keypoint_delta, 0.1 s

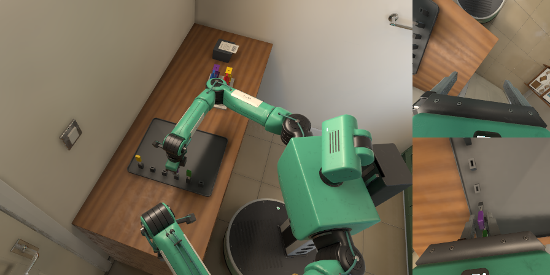R -67 1134 566, 0 100 0, 30 0 95, 27. L -84 960 224, 0 100 0, 11 0 -99, 110. Base. Camera 2052, 5 84 55, 100 -6 0

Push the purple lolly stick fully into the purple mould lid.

R501500499506500527490500476 L500500500 B500500500
